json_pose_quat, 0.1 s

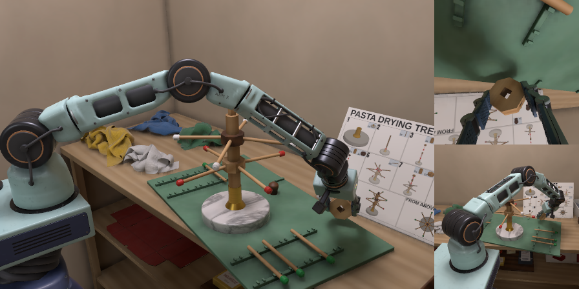R 715 -281 72, 54 30 -79, -49 87 0, 58. Base. Camera -132 -966 700, 51 77 -38, 82 -57 -5
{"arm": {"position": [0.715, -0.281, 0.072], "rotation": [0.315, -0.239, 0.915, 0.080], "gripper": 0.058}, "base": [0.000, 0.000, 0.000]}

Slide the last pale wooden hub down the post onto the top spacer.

{"arm": {"position": [0.691, -0.273, 0.108], "rotation": [0.291, -0.299, 0.904, 0.096], "gripper": 0.049}}
